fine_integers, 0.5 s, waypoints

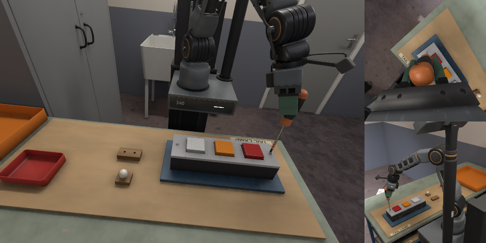R 462 235 243, 19 32 -93, 89 -46 3, 33. Base. Camera 880 -28 461, -81 0 -58, -7 99 8
46185,23533,24350,-24976,-15268,-4980,3259,0,0,0

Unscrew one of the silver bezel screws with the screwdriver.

45826,24329,24492,-30275,-3957,-5976,124,-3,0,2
